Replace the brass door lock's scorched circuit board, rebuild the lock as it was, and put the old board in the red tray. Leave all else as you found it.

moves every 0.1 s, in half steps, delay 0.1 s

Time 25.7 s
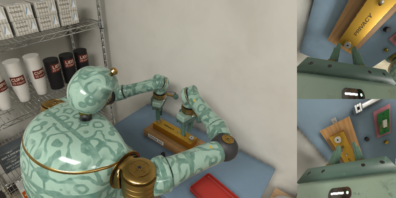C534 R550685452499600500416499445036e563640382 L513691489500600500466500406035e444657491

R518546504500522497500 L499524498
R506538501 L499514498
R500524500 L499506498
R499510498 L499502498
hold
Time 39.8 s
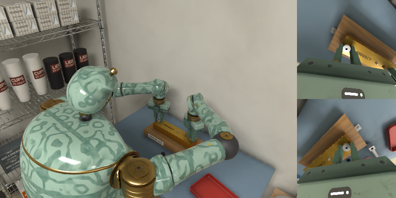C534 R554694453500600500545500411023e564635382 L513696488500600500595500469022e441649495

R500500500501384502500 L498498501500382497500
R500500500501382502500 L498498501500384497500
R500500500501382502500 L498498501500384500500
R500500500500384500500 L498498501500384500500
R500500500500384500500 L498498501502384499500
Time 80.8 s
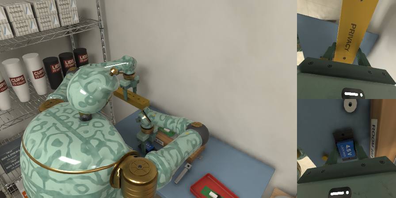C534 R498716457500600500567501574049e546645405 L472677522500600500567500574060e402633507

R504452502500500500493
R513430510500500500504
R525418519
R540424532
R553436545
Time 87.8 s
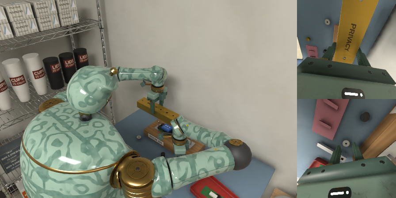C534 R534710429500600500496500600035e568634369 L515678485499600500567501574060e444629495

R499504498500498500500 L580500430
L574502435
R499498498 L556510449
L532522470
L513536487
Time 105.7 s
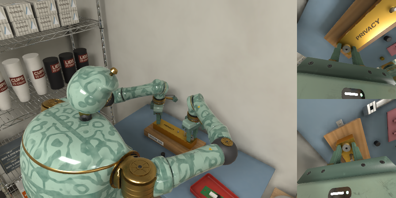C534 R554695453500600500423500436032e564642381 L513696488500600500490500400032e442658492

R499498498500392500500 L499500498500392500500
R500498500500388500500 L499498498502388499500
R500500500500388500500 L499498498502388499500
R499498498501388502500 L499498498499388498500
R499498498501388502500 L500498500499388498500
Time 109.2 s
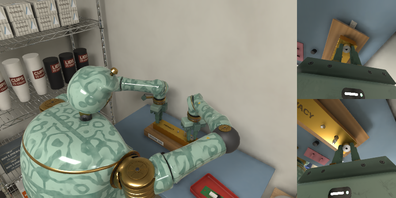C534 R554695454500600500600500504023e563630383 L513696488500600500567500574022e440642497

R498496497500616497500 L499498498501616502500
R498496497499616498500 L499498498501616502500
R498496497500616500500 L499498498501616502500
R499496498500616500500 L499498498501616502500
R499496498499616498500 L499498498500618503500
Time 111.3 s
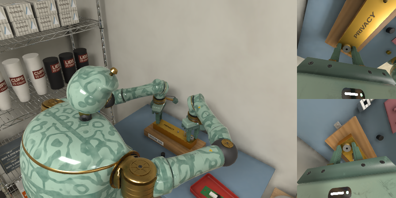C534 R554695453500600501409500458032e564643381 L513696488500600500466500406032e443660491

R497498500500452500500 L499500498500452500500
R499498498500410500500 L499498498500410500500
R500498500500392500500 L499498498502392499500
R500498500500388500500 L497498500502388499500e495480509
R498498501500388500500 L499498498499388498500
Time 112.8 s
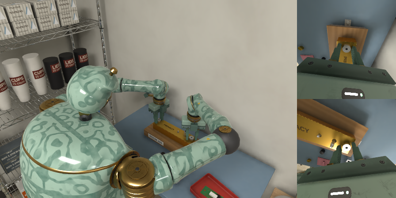C534 R554695453500600500599500512032e563629383 L513696488500600500562500579032e441640496

R499500498500388500500 L499498498500388500500
R497498500500388500500 L500498500500388500500
R498498501500388503500 L500498500500388500500
R500498500500388503500 L499498498499388498500
R499498498500388500500 L499498498499388498500
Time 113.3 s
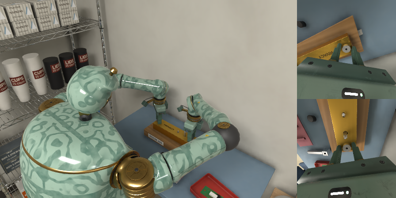C534 R553695453500600500547500588032e562626383 L513696488500600500471500596032e441634496

R499500498500388500500 L497498500500388500500
R499498498501396502468 L497498500502396499468
R500498500501436502500 L499500498502436499500
R500498500500478500500 L500498500500478500500
hold
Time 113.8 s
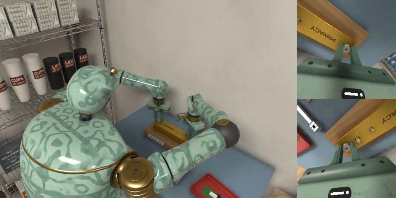C534 R553695453500600500459500591023e562624384 L513696488500600500406500535022e442627496

R500498500500508500500 L498498501500510500500
R500498500500550500500 L498498501500552500500
R500498500499594498500 L498498501500594500500
R500498500499612498500 L498498501500614500500
R499498498499616498500 L498498501500616500500
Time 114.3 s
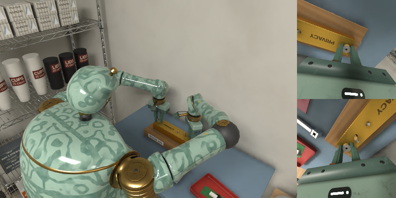C534 R553695453500600500493500600023e562625383 L513696488500600500424500565022e441630496

R499498498499616498500 L500498500501616502500
R499498498499616498500 L500498500501616502500
R499498498500618497500 L500498500500616500500
R499498498500618497500e505520494 L500498500500616500500
R499498498500616500500 L500498500501616502500
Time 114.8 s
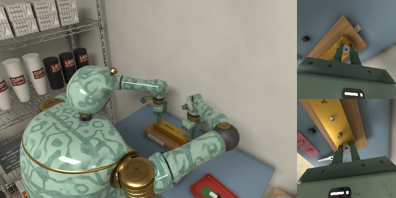C534 R553695454500600500586500551023e563627383 L513696488500600500524500597022e440639497

R499498498500616500500 L499498498501618502500
R498498497500616500500 L500498497500616500500
R498498497499616498500 L500498497500616500500
R498498497499616498500 L500498497501618502500
R499496498500616500500 L499498498501616502500
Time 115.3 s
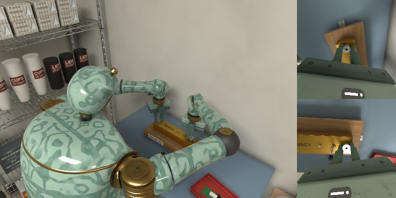C534 R554695453500600500584500445022e564632382 L513696489500600500598500521022e441646496

R499496498499616498500 L499498498500616503500
R499496498499616498500 L498498497500616503500
R499496498499616498500 L498498497501616502500
R499496498499618498500 L498498497500616500500
R499496498499618498500 L498498497501616502500
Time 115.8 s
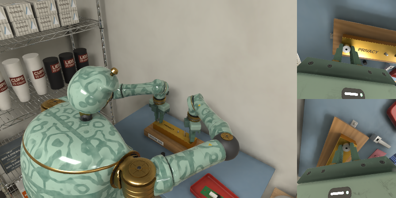C534 R554695453500600500478500403022e564638382 L513696488500600500553500415022e442655493

R499496498499616498500 L499498498501618502500e508530484
R499496498499616498500 L497498500501618502500
R499496498502608499500 L497498500501608502500
R499496498502568499500 L497498500501568502500
R499496498500526500500 L497498500500526500500
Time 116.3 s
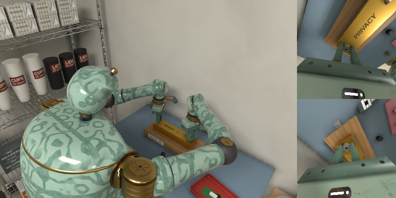C534 R554695453500600501405500468022e563643381 L513696488500600500456500410023e443661490

L498498501500508500500
hold
hold
R499496498500502500510
hold
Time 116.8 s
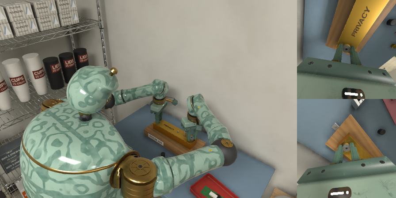C534 R554695453500600501404500473022e563643381 L513696488500600500451500413023e443661490

hold
hold
R500500500500494500500
R500500500500456500500
R500500500500418500500
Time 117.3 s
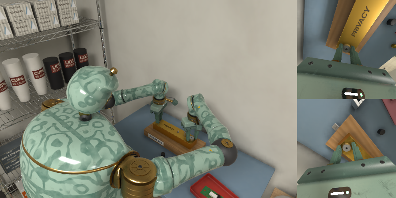C534 R554695453500600501404500472032e564643381 L513696488500600500451500413023e443661490

R500498500500402500500
R499498498500398500500
R499498498500396500500
R500498500500396500500
R498498501500398500500
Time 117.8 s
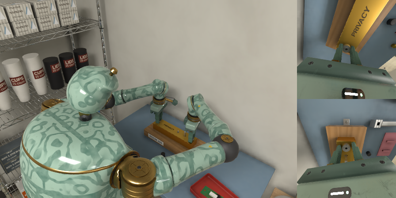C534 R554695453500600500471500404032e564637382 L513696488500600500451500413023e443661490

R497500500500398500500
R500498500501398502500
R500498500501398502500
R500498500500398500500
R499500498500404500468
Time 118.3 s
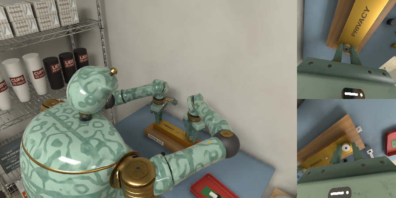C534 R554695453500600500555501417032e564633382 L513696488500600500451500413023e443661490

R499498498500440500500
R502500499500480500500
hold
R502500499500510500500
R502500499500550500500
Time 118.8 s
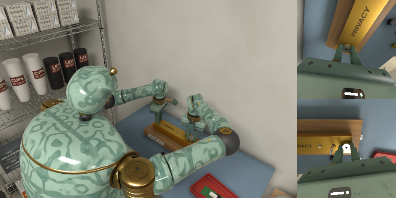C534 R554695453500600500587500451022e563631382 L513696488500600500451500413023e443661490

R502500499499596498500
R502498499499616498500
R502498499499618498500
R502500499499618498500
R500500497499618498500
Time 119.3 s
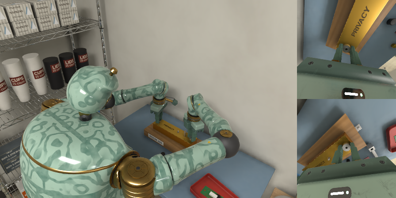C534 R554695453500600500516500401023e564635382 L513696488500600500451500413023e443661490

R500500497499618498500e500528497
R499500498499610498500
R499500498500568500500
R497500500500522500500
hold
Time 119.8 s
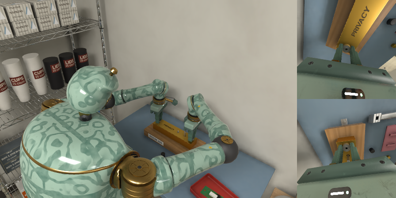C534 R554695453500600501437500422023e564640381 L513696488500600500451500413023e443661490

hold
R499500498500502500512 L500498500500500500512
hold
hold
hold
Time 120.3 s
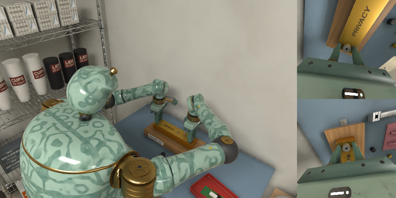C534 R554695453500600500436500423035e564640381 L513696488500600500450500413035e443661490

R497486500 L498492497500500500503
R497466500500496500500 L493478498500498500500
R489450499500490500500 L477468500502492499517
R474444492500484500500 L453468501502484499500
R453452488500480500500 L428470502500476500526
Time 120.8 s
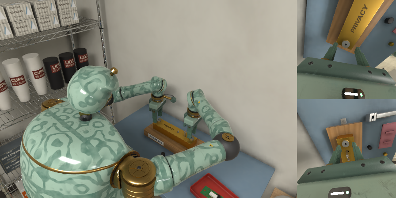C534 R551685452500600501442500419035e564634381 L508690488501600501456501410055e438657495

R432472484500478500500 L410472501498470501500
R418496482500476500500 L400472501498468501525
R414520480500474500500 L397474501498468501500
R419540480498474501500 L397476501498468501504
R425554482498474501500 L400480501498468501500
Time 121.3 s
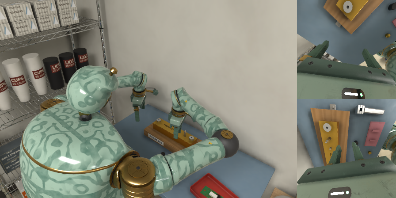C534 R530687448500600500462500407035e563636383 L482683489501600501483501401110e413648505

R435568485500472500500 L412486500498472501500
R449578486501472502500 L432494500498478501500
R465576491501476502500 L457498500498486501500e462500499
R482566496500480500500 L483500501
R493546498500488500500
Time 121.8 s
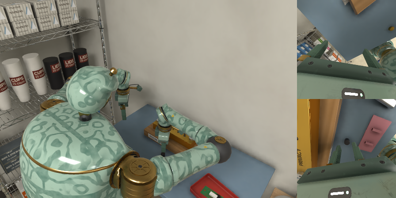C534 R518707445500600500485500401035e560647387 L467681489501600500500500400110e398646506

R498520497
R499502498500498500500
hold
hold
R500506500
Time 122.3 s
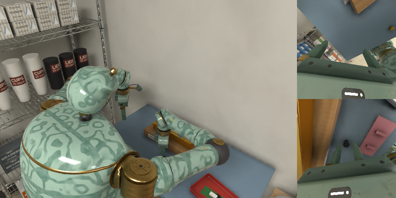C534 R518709445500600500488500401035e560648387 L467682490500600500500500400110e398646506

R500516500
R497526500
R497530500
R500520500
R502510499
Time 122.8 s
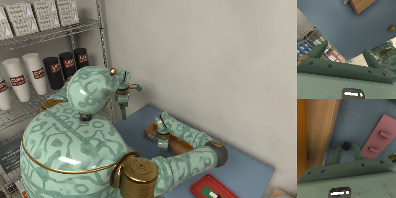C534 R518715445500600500488500401035e559652387 L467682490500600500500500400110e398646506

hold
hold
R499498498500500500465
hold
hold
R500500500
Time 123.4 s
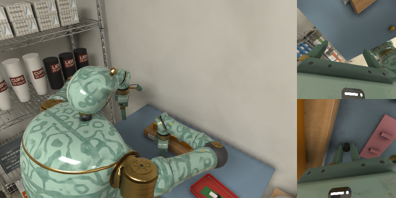C534 R518716445500600500488500401021e559652387 L467682490500600500500500400110e398646506

R500496500
R501472502
R504446505
R518426517
R533414533
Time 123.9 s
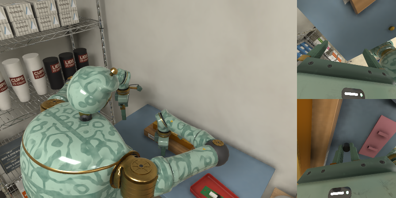C534 R518710446500600500488500401021e560649387 L467682490500600500500500400110e398646506

R546420550
R556434560
R563450565
R562466564
R547488547
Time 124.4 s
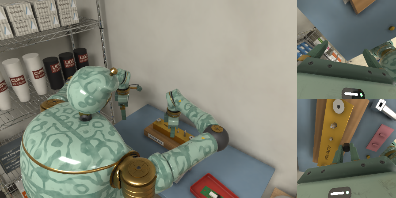C534 R532691459500600500488499401021e558635392 L467682490500600500500500400110e398646506

R528506529
R511508511
hold
hold
R500502500
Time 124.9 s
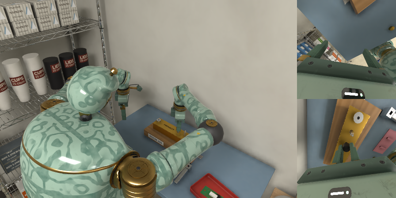C534 R539690467500600500488500401021e555634396 L467682490500600500500500400110e398646506

R500506500
R500514500
R499520498
R499518498
R499512498
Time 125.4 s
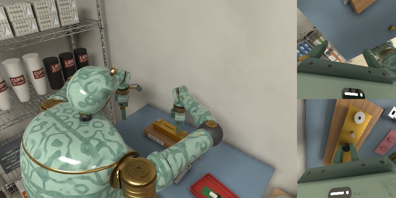C534 R538693467500600500488500401021e555637396 L467682490500600500500500400110e398646506

R500506500
hold
hold
R499500498500500500515
hold
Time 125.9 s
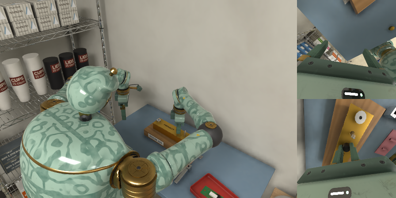C534 R539694467500600500488500401025e554637397 L467682490500600500500500400110e398646506

hold
hold
R500496500
R500478500
R499462498
R500470497
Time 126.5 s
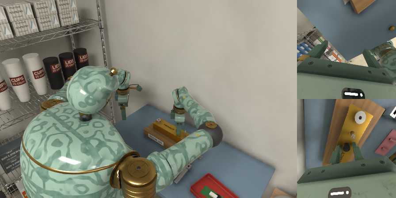C534 R539693467500600500488500401036e554636397 L467682490500600500500500400110e398646506

hold
R500498500
R500498500500500500464
hold
hold
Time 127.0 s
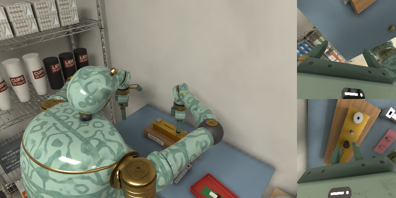C534 R539689467500600500488500401015e555634396 L467682490500600500500500400110e398646506

hold
R500502500
R500508500
R499516498
R499518498
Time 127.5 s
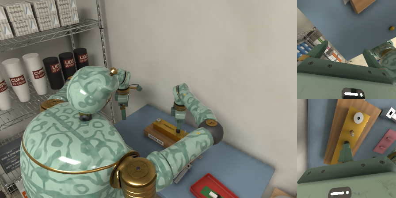C534 R539690467500600500488500401000e555635396 L467682490500600500500500400110e398646506

R499518498
R499522498
R499528498
hold
R499526498
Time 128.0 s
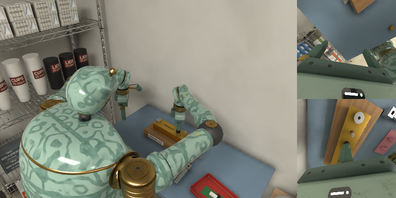C534 R539691467501600501487501401000e555635396 L467681489501600500500500400110e398646506

R499510498 L501500502
R499494498498500501536
R499490498
R499492498
R499512498
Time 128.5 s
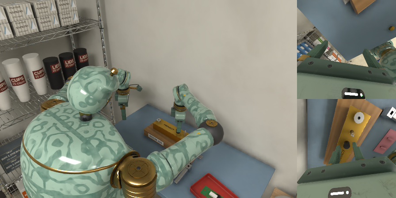C534 R539690467500600500488500401036e555634396 L467681489500600500500500400110e398646506

R500528500
R500524500
R499510498
hold
hold
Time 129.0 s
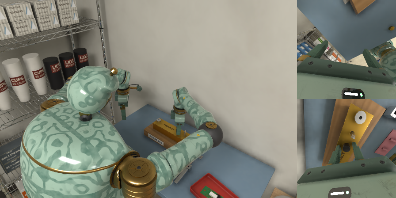C534 R539694467500600500487500401036e555637396 L467681489500600500500500400110e398646506

R500500500500500500464
hold
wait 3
R499496498
R499494498
hold
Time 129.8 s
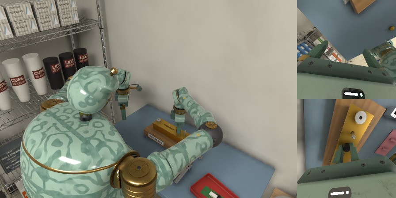C534 R539694467500600500488500401021e555637396 L467682490500600500500500400110e398646506

hold
R499492498500500500515
hold
hold
hold
R502490499500498500500
